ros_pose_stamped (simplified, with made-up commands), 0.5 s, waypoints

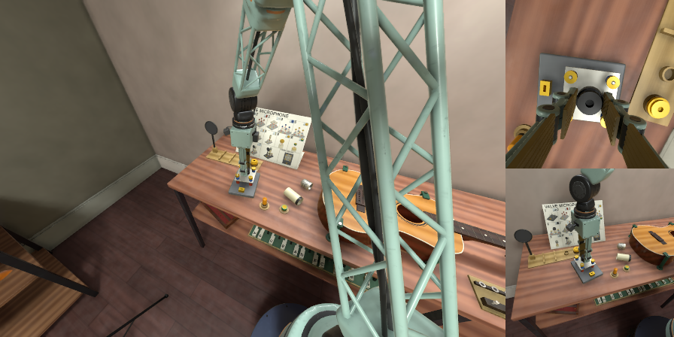R 686 190 95, 0 0 -100, 95 -30 0, 41. Base. Head -5 42. Camera 64 203 653, 74 -6 -67, -8 -100 0
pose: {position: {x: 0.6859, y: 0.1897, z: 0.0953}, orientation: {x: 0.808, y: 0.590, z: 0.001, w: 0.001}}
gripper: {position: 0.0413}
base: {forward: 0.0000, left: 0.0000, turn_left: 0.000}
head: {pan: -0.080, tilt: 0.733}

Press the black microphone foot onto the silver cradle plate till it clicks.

pose: {position: {x: 0.6858, y: 0.1890, z: 0.0883}, orientation: {x: 0.808, y: 0.590, z: 0.002, w: 0.001}}
gripper: {position: 0.0319}
base: {forward: -0.0001, left: 0.0001, turn_left: 0.000}
